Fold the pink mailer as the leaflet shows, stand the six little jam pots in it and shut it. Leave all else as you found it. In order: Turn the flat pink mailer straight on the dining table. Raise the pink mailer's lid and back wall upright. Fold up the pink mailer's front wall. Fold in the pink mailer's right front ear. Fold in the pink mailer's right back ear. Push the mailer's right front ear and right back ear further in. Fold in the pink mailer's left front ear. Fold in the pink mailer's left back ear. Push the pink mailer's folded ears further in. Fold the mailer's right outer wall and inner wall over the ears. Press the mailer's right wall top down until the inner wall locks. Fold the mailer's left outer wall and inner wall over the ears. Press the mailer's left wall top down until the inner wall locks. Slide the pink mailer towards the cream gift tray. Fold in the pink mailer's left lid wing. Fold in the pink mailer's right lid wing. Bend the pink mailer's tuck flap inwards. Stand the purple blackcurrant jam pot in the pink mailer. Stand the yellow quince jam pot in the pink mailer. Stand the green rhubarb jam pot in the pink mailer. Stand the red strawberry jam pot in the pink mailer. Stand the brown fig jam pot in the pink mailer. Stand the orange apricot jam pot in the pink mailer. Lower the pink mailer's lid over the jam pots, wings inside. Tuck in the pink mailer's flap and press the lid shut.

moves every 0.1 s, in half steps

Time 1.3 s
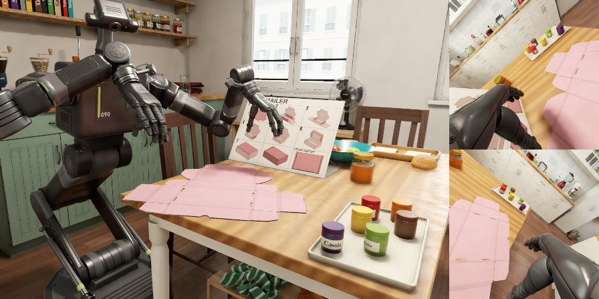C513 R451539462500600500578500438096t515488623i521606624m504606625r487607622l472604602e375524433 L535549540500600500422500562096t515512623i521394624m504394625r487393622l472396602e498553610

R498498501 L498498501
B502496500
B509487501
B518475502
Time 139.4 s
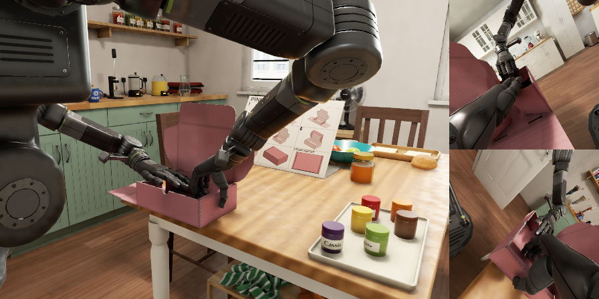C513 R493577443505598518412496547049t515515625i521580625m504579626r488579622l472581610e539489366 L456588467530588463427547550026t548394574i527357596m505350606r482355598l460377584e368519471

Ll500501501
hold
hold
Ri500498501
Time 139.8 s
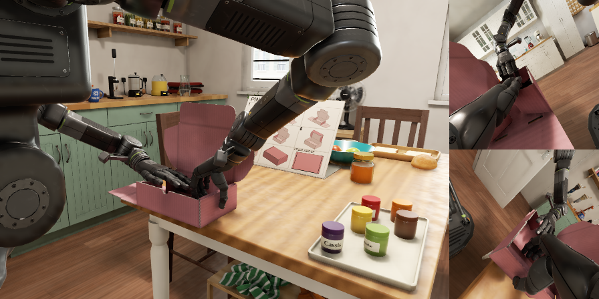C513 R493577443506598518412497547049t515515625i521580625m504579626r488579622l472581610e539489366 L456588467530588463427547550026t548394574i527357596m505350606r482355598l460378586e368519471

R502502499499500498500t500505500i500500501m500494500r500495500l500496500
R506506495i501500500
R508510494497500497500t500505500m500494500r500495500l500496500
R509510492497500497500t500505500m500500499r500495500l500496500 Ll500500499
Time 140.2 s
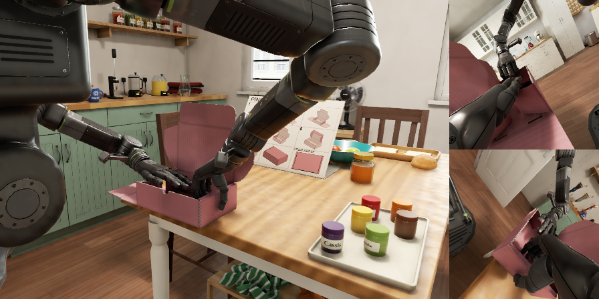C513 R494579442507598516412499547042t515520625i521580626m504575626r488574622l472577610e539489366 L456588467530588463427547550026t548394574i527357596m505350606r482355598l460378585e368519471

R509510492t500504500r500495500l500496500
R509510492499500496500t500504500i499500500r500495500l500496500 Ll499500500
R509512490497502495500t500505500r500495500l500496500 Ll499498499
R507510492r499500500l500495500
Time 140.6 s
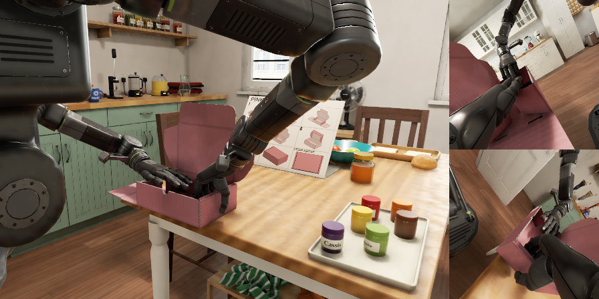C513 R495581440510598515412502548037t515526625i521580625m504576625r488569622l472571610e539488366 L456588467530588463427547550026t548394574i527357596m505350606r482355598l459376584e368519471

R506508493t500505500l500495500 Ll500500501
R504506495498500499500t500505500l501494500 Ll501502502
Rt500505500l501494500 Ll501502502
R500500500t500504500l500494500
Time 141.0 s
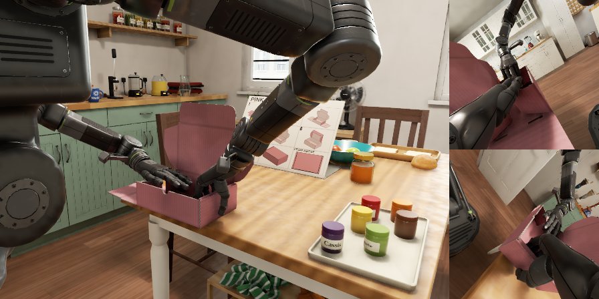C513 R496582440510598514412502548031t515532625i521580625m504576625r487570622l473564610e539489366 L456588467530588463427547550026t548394574i527357596m505350606r482355598l460378586e368519471

R502498499t500504500r501499500l500494500 Ll500500499
R505496497t500504500l500494500 Ll500499499
R506496495t500504500l500500499
R506496495t500505500
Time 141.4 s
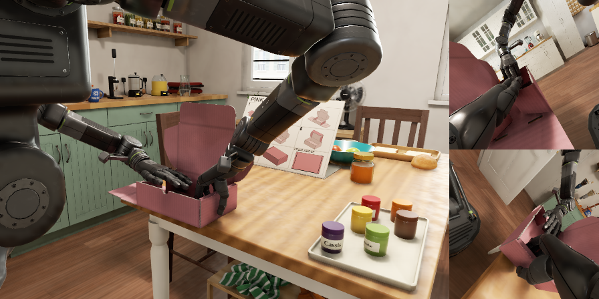C513 R496581439510598514412503547027t515536625i521580625m504576625r488571622l472562610e539488366 L456588467530588463427547550026t548394574i527357596m505350606r482355598l460377585e368519471

Rt500505500
R502496499t500505500
R500494500t500503499r500502499l500505500
Rt501514494i500492499m500496499r500501499l500512500
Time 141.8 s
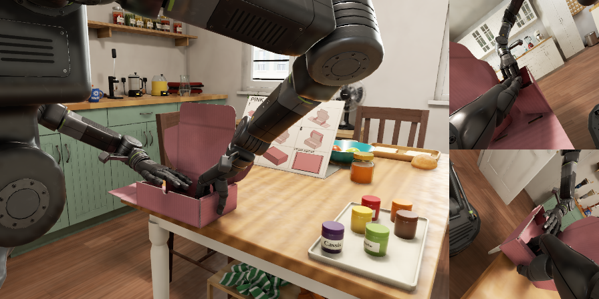C513 R497581439510598514412503548024t516540625i521580626m504577625r488572622l472566609e539488366 L456588467530588463427547550026t548394574i527357596m505350606r482355598l460377585e368519471

Rt503526487i500484498m501492498
Rt504534481i500479496m501489497r500495499
Rt504529483m500493498r500496499 Lt500500501
Rt503524486i500486496m500494499r500496499l500497500
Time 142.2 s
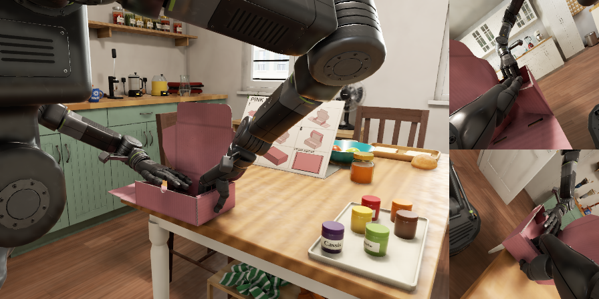C513 R498581439511598514412503548004t516551620i521570624m504569623r488568620l472575609e540488365 L456588467530588462427547550026t551395574i527357596m505350606r482355598l460377585e368519471

Rt503523487r500497500
Lt498500501l500501500
Rt503524486i499485496r500498500l500498500 Lt499501502
Rt502523488i499486497r500498500l500498500
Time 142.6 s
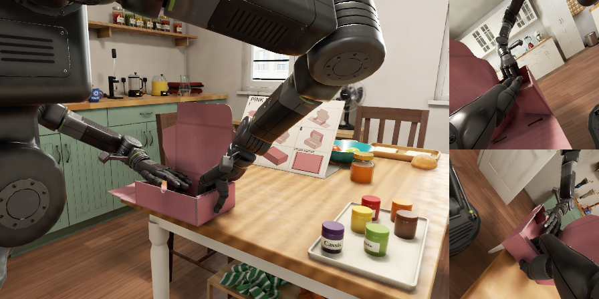C513 R497581439511598514412503548004t516550621i521570624m504568624r488566621l472571609e540488365 L456588467531588462427547550027t551395574i527357596m505350606r482355598l460378585e368519471

R493502502t501519491i499488497r500499500 Lt501501502l500501501
R493508502t501516492i500490497m500496499 Lt500501501l500500501
Rt501515493i500491498m500497499r500501500
R495502503t500514493i500493498 Lt499501501l500501501
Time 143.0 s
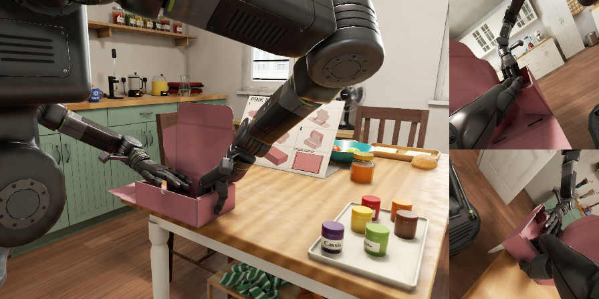C513 R497582439511598514412503548004t516550622i521570625m504568624r488567621l472570609e539489365 L456588467530588462427547550027t551395575i527357596m505350606r482355598l460378586e368519471

Rt500513494m500498499 Lt500501501l499499499
Rt500512494i500494498 Lt500500501
Rt500511495i500494499r500499500 Ll500499499
hold
Rt500510496 Lt498500500
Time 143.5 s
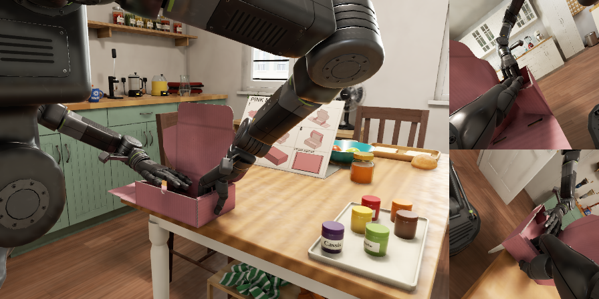C513 R497582439510598514412502548005t516549622i521570625m504568624r488566621l472570609e539489365 L456588467530588462427547550027t551395574i527357596m505350606r482355598l460377585e368519471

Rr500501500 Lt499500500
R495504503t499507497i500496499m500499500 Lt499500500
R495506503t499505498i500497499l500501500 Lt498500500l500499499
R495508503t499504499i500498500
Rt499504499i500499500m501500500 Lt499500501
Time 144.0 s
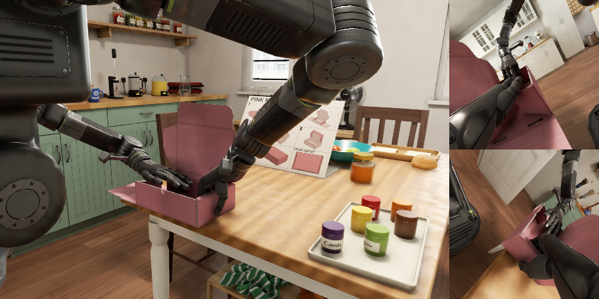C513 R497583439510598514412502548006t515548623i521570625m504568624r488567621l472571609e539489365 L456589467530588462427547550026t548394574i527357596m505350606r482355598l460376584e368519471

Rt500505498l500499500 Lt500500501
Ll500501501
Rm499501501
hold
Rt500504499
Rt500503499i500499500
R493500502t500501500 Lm500501500
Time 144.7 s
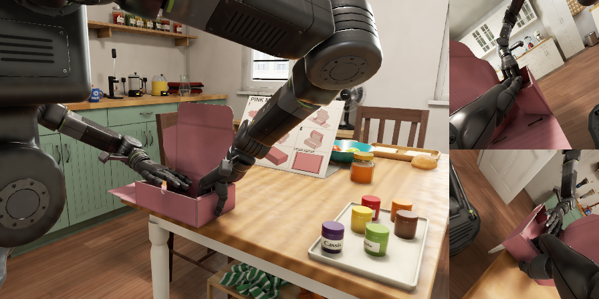C513 R497583439510598514412503548008t515547623i521570625m504569625r488567621l472570609e539490366 L456589467530588463427547550026t550394574i527357596m505350606r482355598l460377585e368519471

R493496504t500500499i500501500l500501500 Lm500497496
R493478502t500499500i500501500m500501500r500502500l500502500 Lt499501501
R495458503t500500499i500502500m500502500r500503500l500503500
R499442502t500500499i500502500m500503500r500503500l500503500
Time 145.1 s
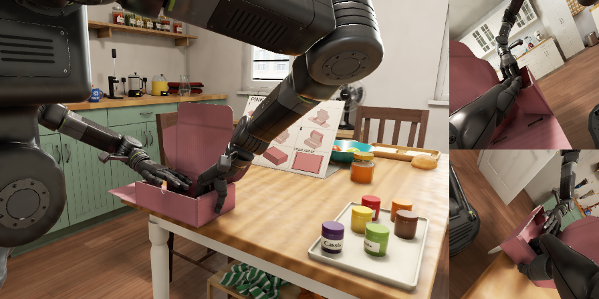C513 R496580440510598514412503548014t516543624i521573625m504570625r488569621l473572609e540487366 L456589467530588462427547550026t549394574i527357596m505350607r482355598l460377585e368519471

R500440500498498501500t500495499i500505500m500506500r500506500l500505500 Lt500500502
R506440500493494504500t499486499i500506500m500506500r500504500l500503500
R512442501488492507500t499481499i500505500r500501500l500501500
R519456499485490508500t499485500i500503500m500501500r500498501l500497500 Lt499501501
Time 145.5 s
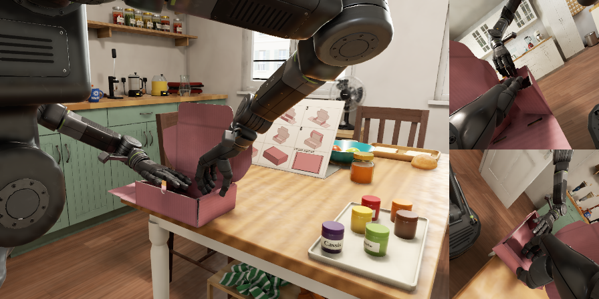C513 R497568440508599511411502545034t515529623i521580625m504577625r487574621l473575609e541481364 L456589467530588463427547550026t551395575i527357596m505350606r482355598l460377585e368519471

R520472497487492509500t500494501i500500501m500498500r500497501l500496500 Lt501502501
R514486496492494506500t500500501i500497500m500496500r500497500 Lt500501501
Ri500496500m500496500l500499500
R501498498m500496501
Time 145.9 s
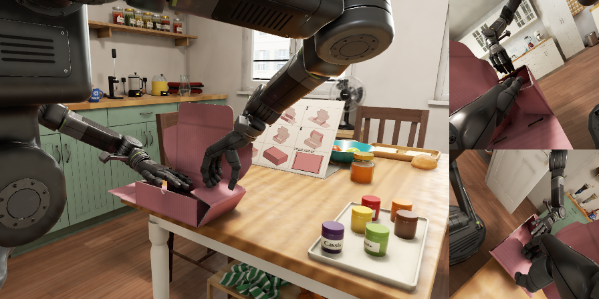C513 R500565439503600505409501541037t515524624i521578625m504574625r488570621l473572609e542481364 L457589467530588462427547550027t551395575i527357596m505350606r482355598l460377585e368519471

Rm500496500
Rm500497500
Ri500501500
hold
R499498498 Lt499500500
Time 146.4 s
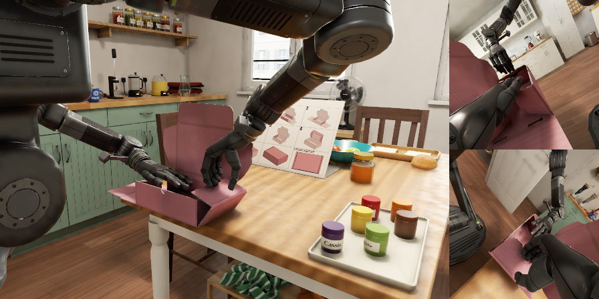C513 R500565439504600505409501541035t515524624i521577625m504570625r488570621l473572609e542481364 L456589467530588463427547550027t551395575i527357596m505350606r482355598l460377585e368519471

Lt499500500l500499500
hold
hold
hold
Lt500499500l501501501
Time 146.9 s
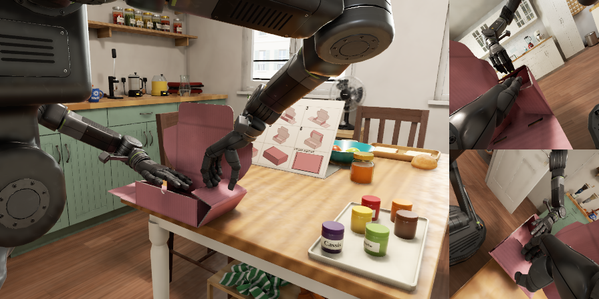C513 R500565439504600505409501541035t515524624i521578625m504570625r488570621l473572609e542481364 L456589467530588463427547550026t549394574i527357596m505350606r482355598l460377585e368519471

hold
Lt499500500
Ll500499499
Lt500501501
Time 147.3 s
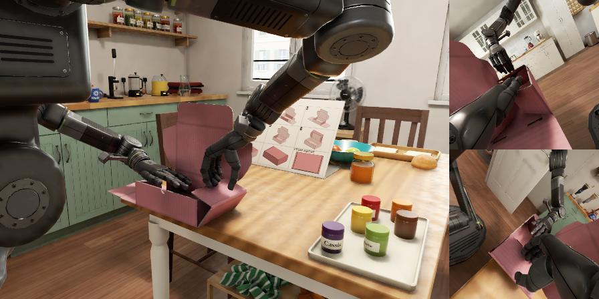C513 R500565439504600505409501541035t515524624i521578625m504570625r488570621l473572609e542481364 L456589467531588463427547550026t549394573i527357596m505350606r482355598l461377585e368519471

Lt504502502l499499499
hold
Lt501502501l499501500
Lt500501501l500502502
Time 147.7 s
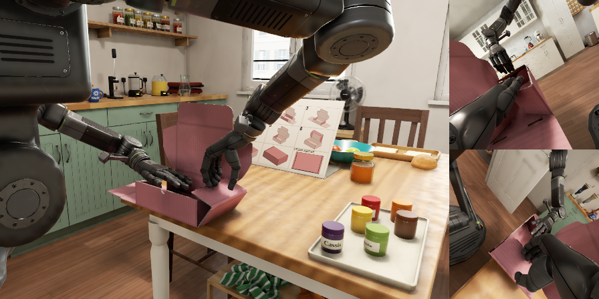C513 R500565439504600505409501541035t515524624i521578625m504570625r488570621l473572609e542481364 L456589467530588463427547550027t552395574i527357596m505350606r482355598l460377585e368519471

Lt501502501l500501500
Ll500500499
hold
Ll500499499
